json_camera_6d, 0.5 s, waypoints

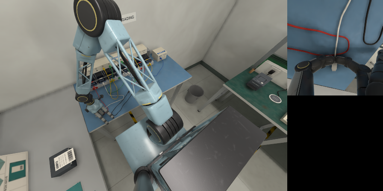R -370 148 883, 6 57 82, 81 46 -37, 0, tips 0 -13 158, 30 125 157, 0 10 160, -30 125 157. Base. Camera 1631, 0 -53 -85
{"arm": {"position": [-0.370, 0.148, 0.883], "rotation": [0.589, -0.682, 0.433, 0.806, 0.460, -0.373], "gripper": 0.000, "thumb": [0.000, -0.013, 0.158], "index": [0.030, 0.125, 0.157], "middle": [0.000, 0.010, 0.160], "ring": [-0.030, 0.125, 0.157]}, "base": [0.000, 0.000, 0.000]}

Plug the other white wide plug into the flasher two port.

{"arm": {"position": [-0.370, 0.148, 0.883], "rotation": [0.589, -0.682, 0.433, 0.806, 0.460, -0.373], "gripper": 0.000, "thumb": [0.000, -0.010, 0.156], "index": [0.030, 0.118, 0.163], "middle": [0.000, 0.003, 0.158], "ring": [-0.030, 0.118, 0.162]}, "base": [0.000, 0.000, 0.000]}
